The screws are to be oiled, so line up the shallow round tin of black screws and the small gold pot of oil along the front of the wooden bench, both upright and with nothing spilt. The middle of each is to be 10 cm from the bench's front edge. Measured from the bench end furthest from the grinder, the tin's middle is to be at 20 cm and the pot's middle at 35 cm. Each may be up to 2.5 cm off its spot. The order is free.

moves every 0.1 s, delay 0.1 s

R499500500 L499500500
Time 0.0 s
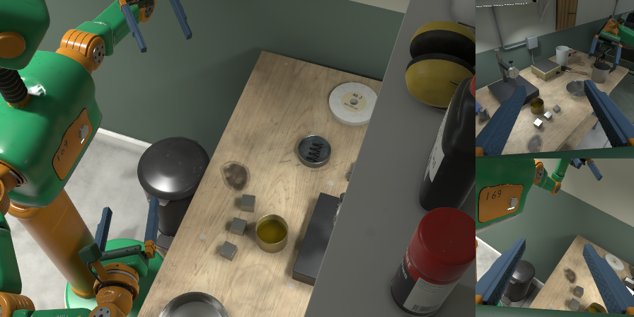C558 R440744376499526597596475508080e393744326 L455721450538527412410489458080e428756511

L501504500501499500500
L505511500502498501500
L514523500504497503500
L523535500507495504500
L528543501508493505500
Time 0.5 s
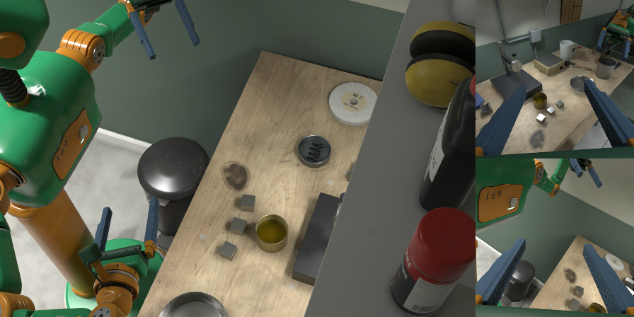C558 R440744376499526597596475508080e393744326 L459728450540532414412488454080e427759510

L531547501508492505496
L532548500507492504500
L533547499506492504479
L533547498506491504500
L534547497506490503478e492507498
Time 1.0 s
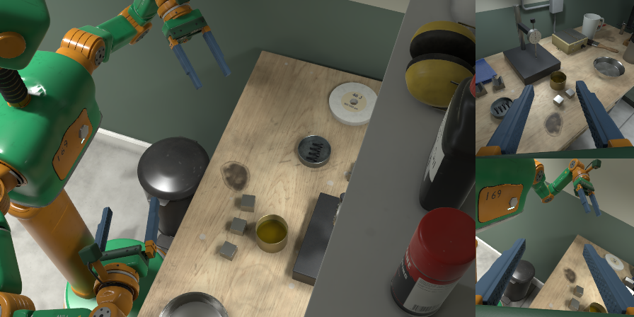C558 R441744376499526597596475508080e393744326 L477753450547545424420487442058e423769507

L535547496505489503500
L535547496505489502483
L535546496505489502500
L534545497504489501497
L535545497505488501500
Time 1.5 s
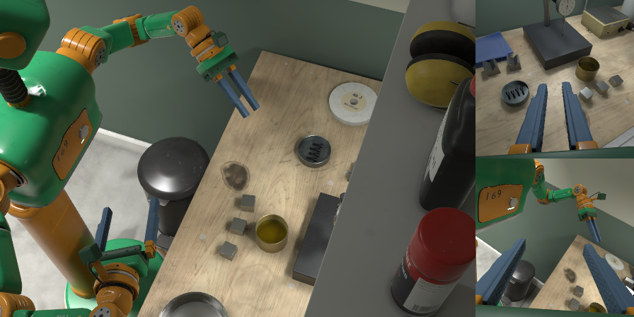C558 R441744376499526597596475508080e393744326 L496778447557554438432489428016e422772505

L536545496505488501500
R498500500 L535543495506488501500
L534541493506488501500
L527532492506490501500
L519522494505493500500
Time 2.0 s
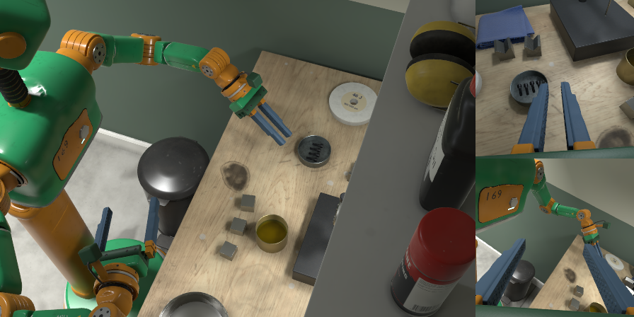C558 R441744376499526597596475508080e392744326 L515802445566561456448495414016e430778496

L509511498503496500500
L503504500
hold
L499500501
hold
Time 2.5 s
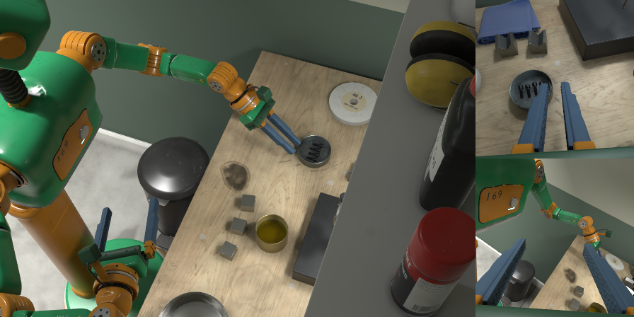C558 R440744376499526597596475508080e392744326 L519806444568563462453498412016e433780489

hold
hold
L498500501500499500500
hold
hold
hold
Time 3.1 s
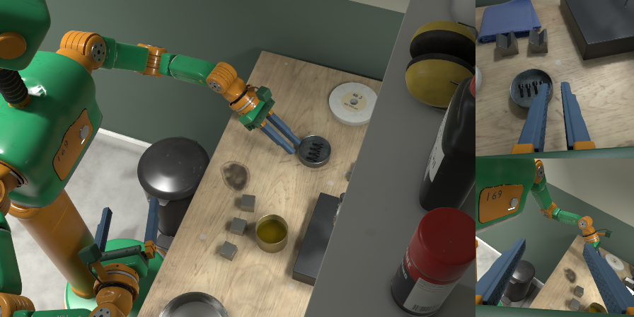C558 R440744376499526597596475508080e392744326 L519806444568563463453498412016e433780489

L504505499
L510512498
L515519496
L517523494
L514520494
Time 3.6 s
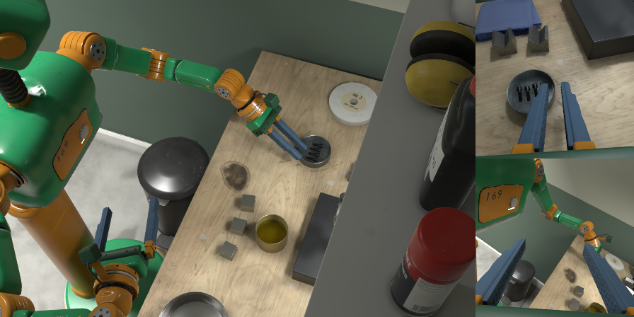C558 R440744376499526597596475508080e392744326 L524812443568563463453498412016e435781486

L508514496
L503507498
L500501500
hold
L499499500500500500483
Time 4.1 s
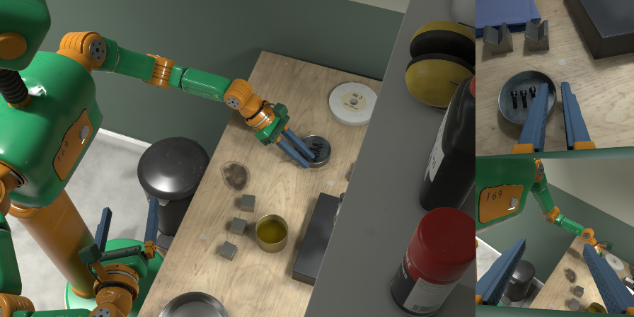C558 R440744376499526597596475508080e392744326 L527818442568563463453498411016e438781482

L499500500
hold
hold
L499499501
L499496501
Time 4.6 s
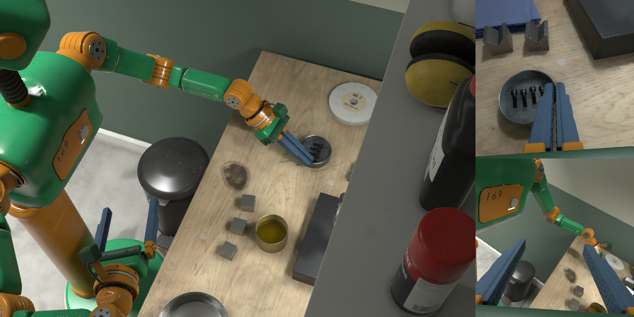C558 R440744376499525597596475508080e392744326 L527818442568563463453498412003e438781482

L499492501
L499489501
L499488500
L499492500
hold
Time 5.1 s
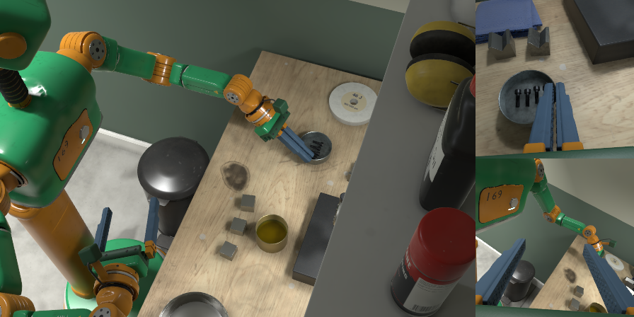C558 R440744376499526597596475508080e392744326 L527813442568563463454498411003e438780483

hold
hold
L493500506
L486500513500499499500
L476500525500496500500
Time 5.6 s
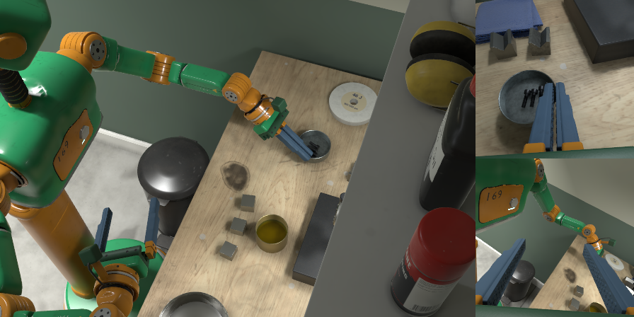C558 R441744376499525597596475508080e392744326 L526813443568563463454498411003e438780484

L468500535500493500500
L463501540500491500500e460503525
L463503541500490500500
L470506535501492501500
L478508525501496501500
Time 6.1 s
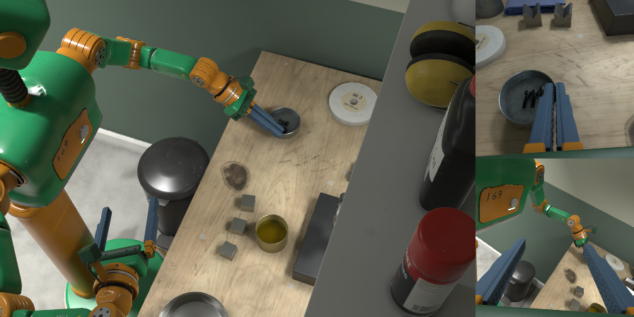C558 R440744376499525597596475508080e392744326 L509814461573562471465498406003e419782496

L486509515
L492509509500499500514
L496506504
hold
hold
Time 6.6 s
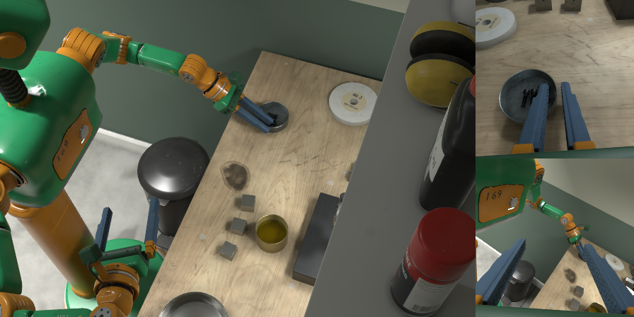C558 R441744376499526597596475508080e393744326 L504818466573562473467498405017e411780500

hold
hold
L497493499
L495485495500502500505
L495480479500508500500
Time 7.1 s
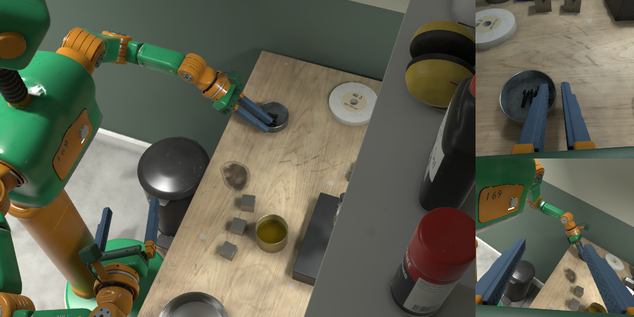C558 R441744376499526597596475508080e393744326 L503816466573563473467498406020e411780500

L496479460501513500532
L498482446501517500500
L499486439500518500536
L498490438500519499500
L497492437500519499505
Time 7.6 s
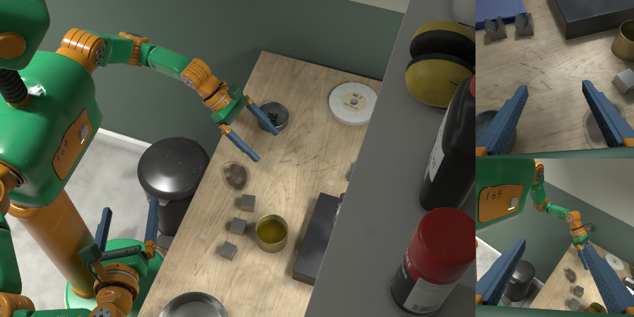C558 R441744376499526597596475508080e393744326 L503807443564564458445499416079e421780498

L495493438500519499500
L493494439500519500500
L492496441500519500500
L492497446499517500500
L493498459499513499500
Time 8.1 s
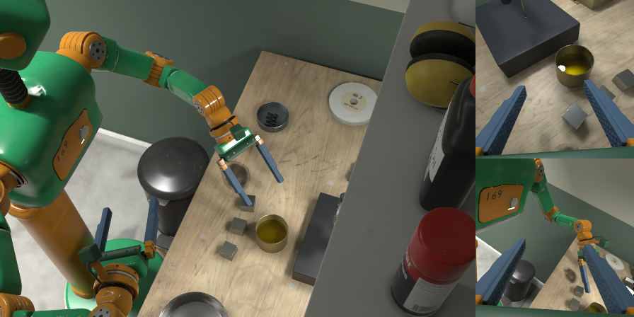C558 R440744376499526597596475508080e392744326 L501805411547565440422500438080e436782483

L494498474499509499500
L496499487
L498499496500502500500
hold
hold
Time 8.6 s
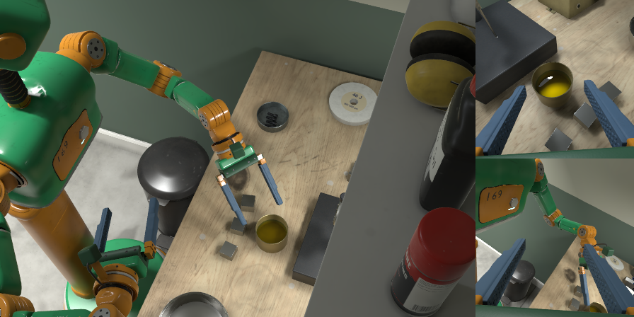C558 R440744376499525597596475508080e392744326 L499805401541565436415501447080e441781476

L501504499
L505509496
L509516489
L511520484
L510520484
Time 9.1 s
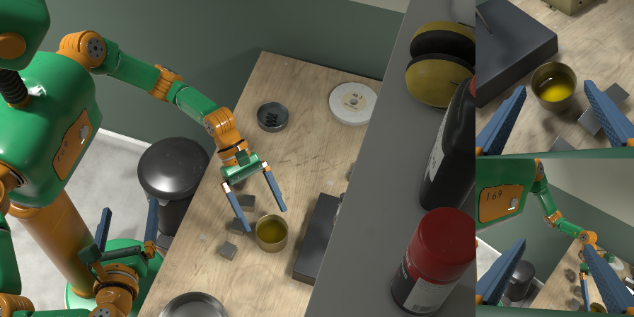C558 R440744376499526597596475508080e392744326 L502810398541565435415500447080e442781473

L508517487
L505512490
L503508494
L501504498
L500501500
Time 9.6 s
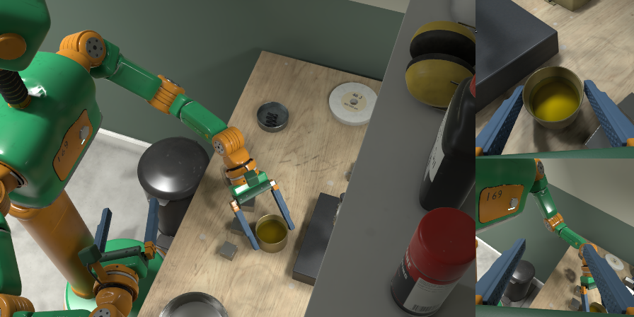C558 R440744375499525597596475508080e392744326 L506818392541565435415500447080e443781465

hold
L499499501500500500484
hold
hold
hold
hold
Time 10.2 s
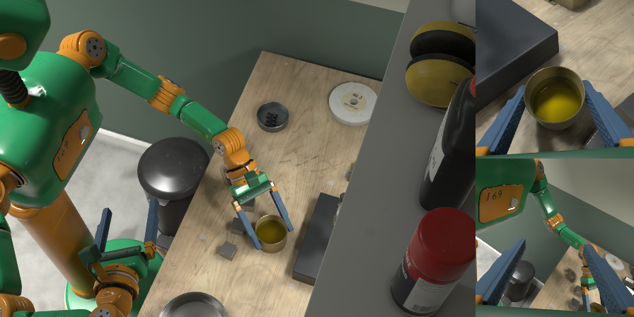C558 R440744376499525597596475508080e392744326 L506818392541565435415500447071e443781464

L499496501499500500492
L499492501
L499489501
L499488501
L499492502
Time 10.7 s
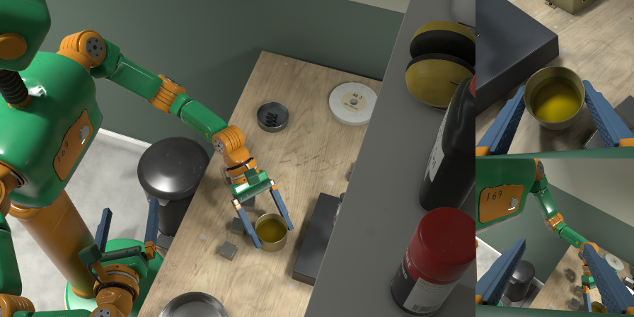C558 R440744376499525597596475508080e392744326 L506815392541564435415500447071e443781465

hold
L499499501
hold
hold
hold
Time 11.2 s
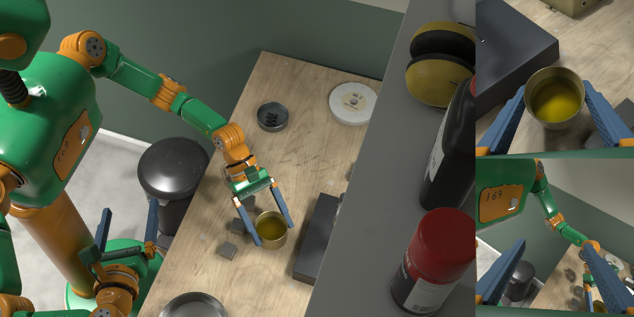C558 R440744376499525597596475508080e392744326 L506813392541564435415500447071e444780465

L500499505
L502499511
L505500519500499500500
L507500527500497500500
L507500536500495500500
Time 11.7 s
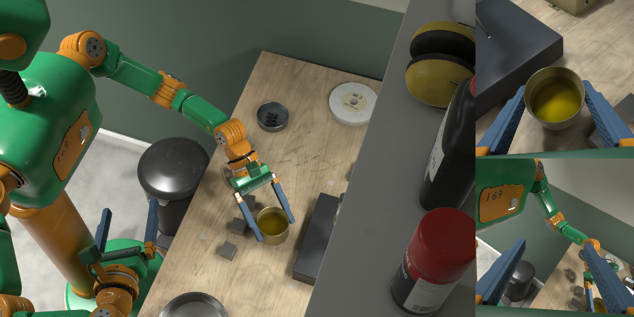C558 R440744375499525597596475508080e392744326 L508813396541564435416500446071e444780468

L505500543500494500500
L501501546501492500500
L495501547500491500500
L489502545500491500500e477502530
L483502542500492500500
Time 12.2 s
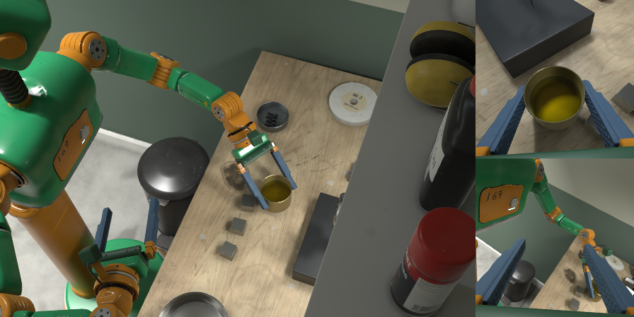C558 R440744376499525597596475508080e392744326 L509813418549564441423500437071e438780483

L478504538501493500500
L476505532500495501500
L477506524500497501500
L481507516
L488507509
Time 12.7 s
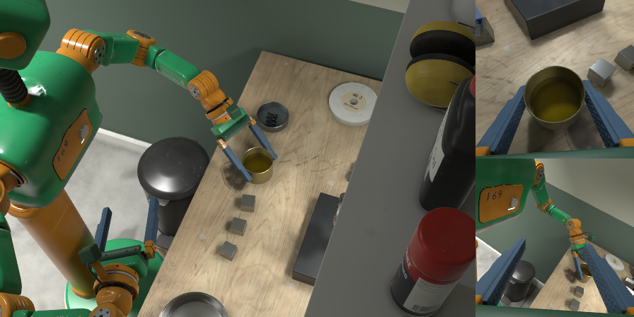C558 R440744376499525597596475508080e392744326 L498815435554564446429500429071e424778498

L493507504500500500510
L496504502
hold
hold
L499500500
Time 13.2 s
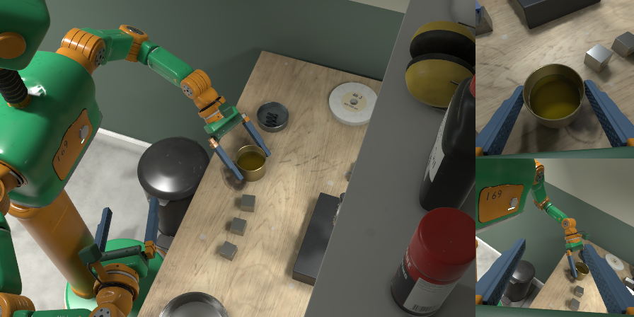C558 R440744376499525597596475508080e393744326 L495817438554564446429500429080e420778500

hold
hold
L496495503
L492489507
L486480515500499500500
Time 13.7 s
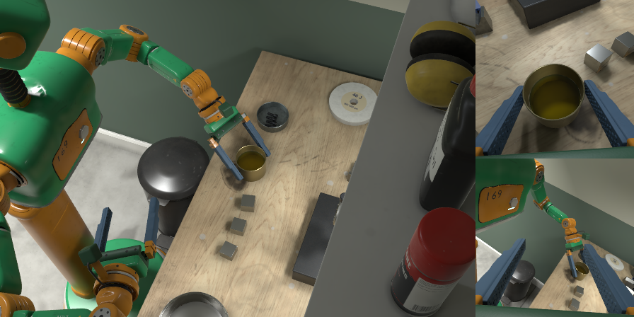C558 R440744376499525597596475508080e393744326 L495817438554564446429500429080e420777501

L481472521
L477468524
L478469523501500500500
L483477517
L489486510
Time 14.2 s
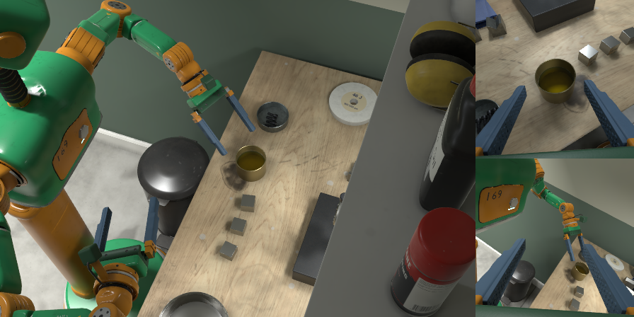C558 R440744376499525597596475508080e393744326 L485803448555564446430500429080e411766511

L495494505
hold
hold
hold
hold
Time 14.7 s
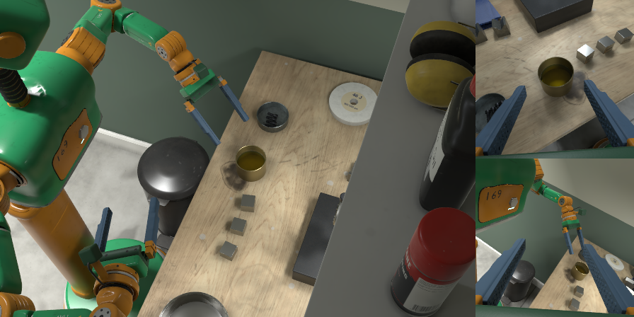C558 R441744376499525597596475508080e393744326 L483799450554564446429500429080e407764512

hold
hold
hold
hold
hold
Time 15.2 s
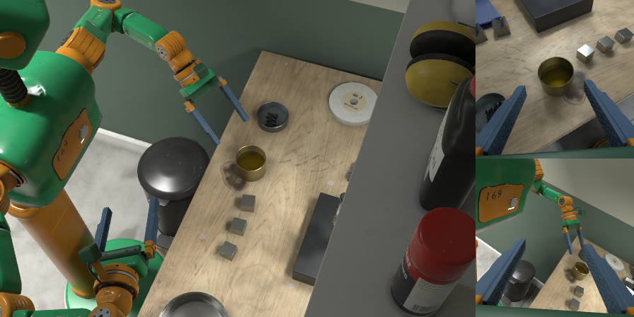C558 R440744376499526597596475508080e393744326 L483799450554564446430500429080e407765512

hold
hold
hold
hold
hold
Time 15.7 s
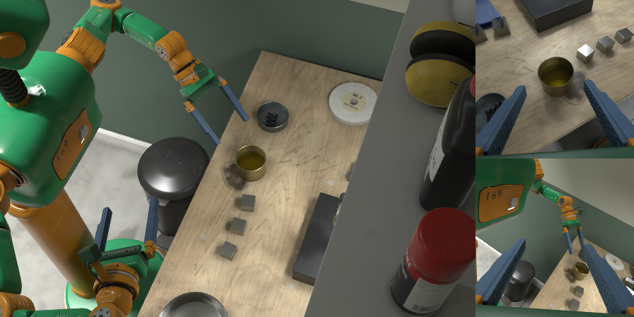C558 R440744376499526597596475508080e393744326 L483799450554564446430500429080e407765512

hold
hold
hold
hold
hold
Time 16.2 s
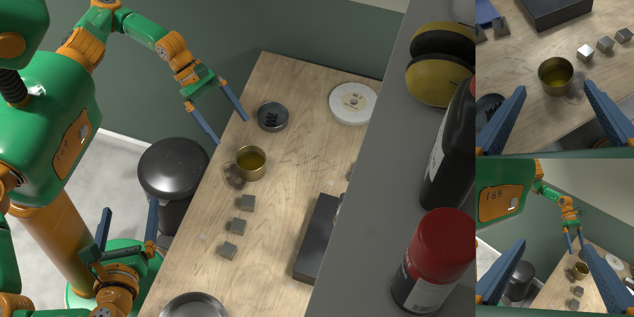C558 R440744376499526597596475508080e393744326 L483799450554564446430500429080e407765512

done
